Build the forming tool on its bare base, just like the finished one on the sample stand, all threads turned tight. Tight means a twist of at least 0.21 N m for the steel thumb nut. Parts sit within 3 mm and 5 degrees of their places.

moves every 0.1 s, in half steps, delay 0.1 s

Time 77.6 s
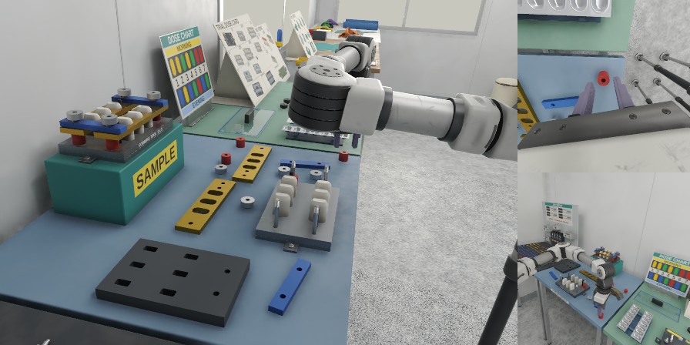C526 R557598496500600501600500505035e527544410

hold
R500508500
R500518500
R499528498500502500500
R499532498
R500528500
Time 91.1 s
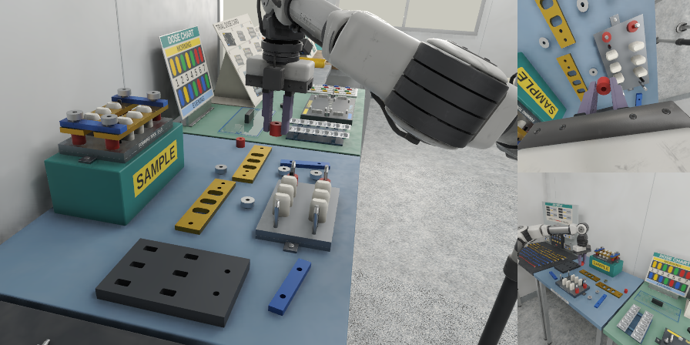C526 R513566431499600501595501469023e550526353

R558490401499490498500
R557494404499490498500e594496426
R549510417499492498500e594484440
R540526435500494500500
R524544458500496500500
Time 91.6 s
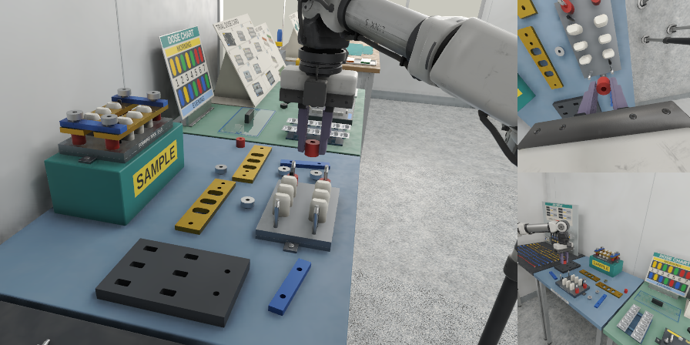C526 R527566408500600500597500477023e572525333

R513556477
R505564490
R501560497
R501548502
R501532502
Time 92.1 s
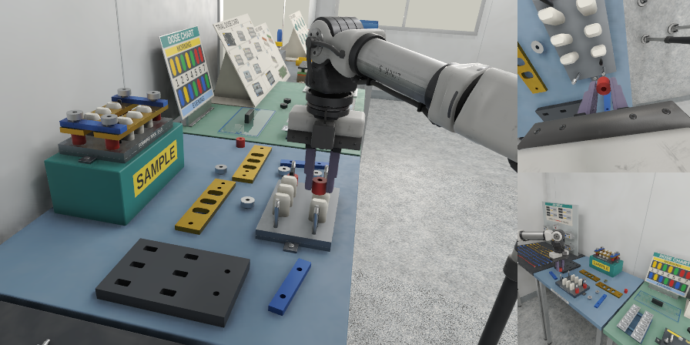C526 R529581403500600500598500479023e579532328

R500516500
hold
hold
hold
R500506500
R500512500
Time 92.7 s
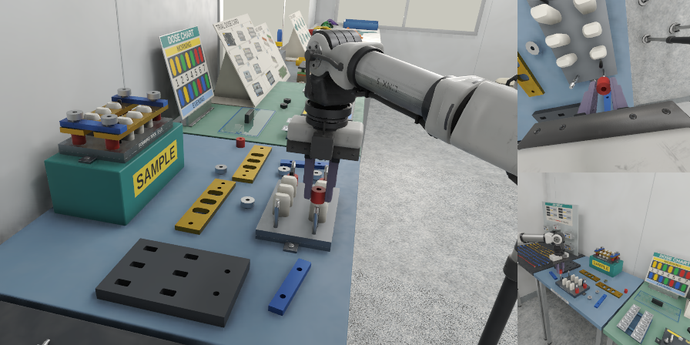C526 R529584403500600500598500479023e579534327

R500518500
R500518500
R500518500
R500516500
R500516500
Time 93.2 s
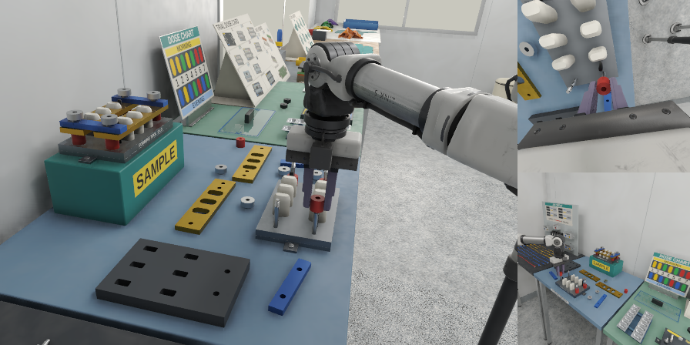C526 R529589403500600500598500479023e578536327

R500514500
hold
R500502500
hold
hold
R500512500
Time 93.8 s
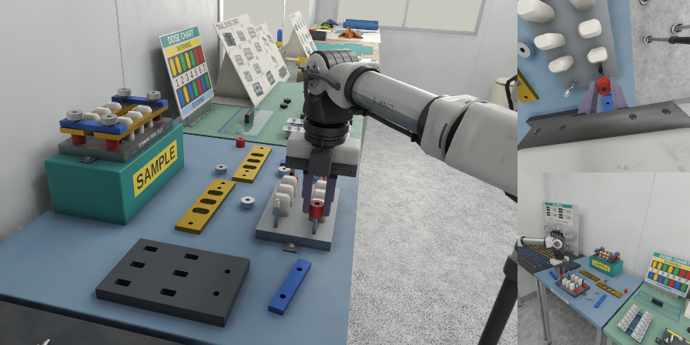C526 R529591403500600500598500479023e578538327

R500524500
R500534500
R500538500
R500534500
R500522500500500500512
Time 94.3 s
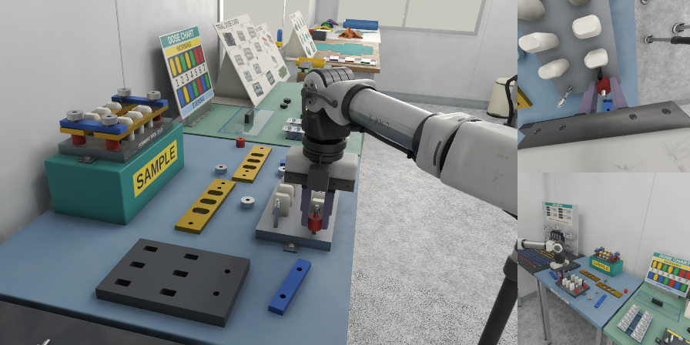C526 R529598403500600500598500479023e578541326

R500510500
hold
hold
hold
hold
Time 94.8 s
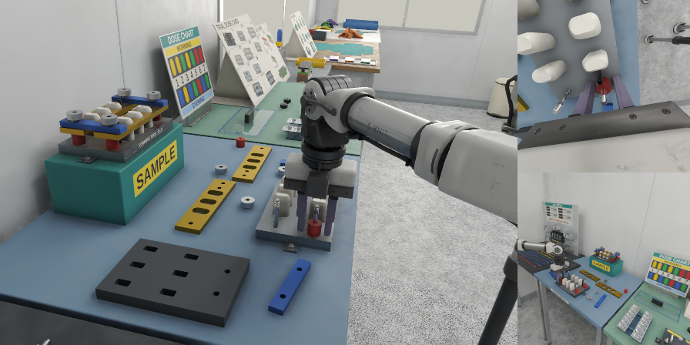C526 R529600403500600500598500479035e578542326

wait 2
R500484500
R500462500
R497432505
R493414517
R483424545
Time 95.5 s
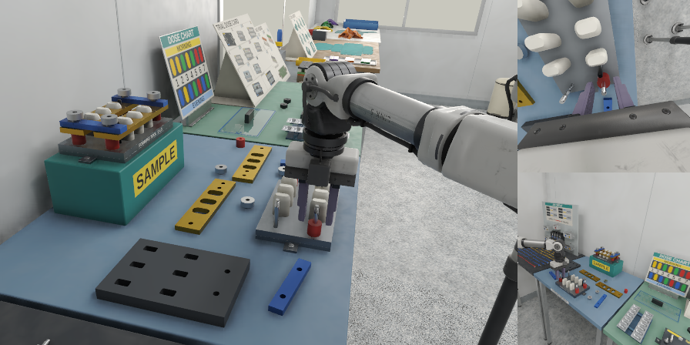C526 R529593403500600500598500479035e578538327

R472448576
R464476598
R461494605
R461502607
R462502609
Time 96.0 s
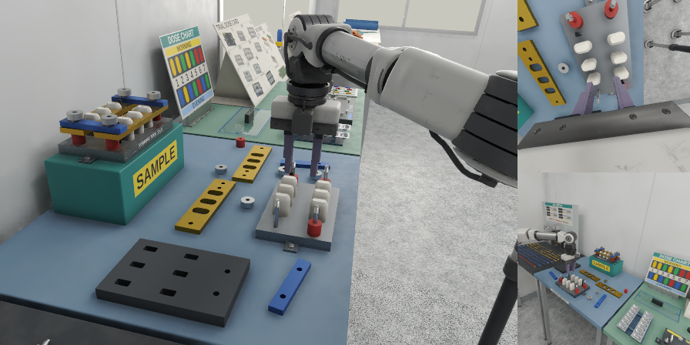C526 R522581423500600500598500479035e560529341

R462502609
R459502608
R459502608
R461502607
R462502609
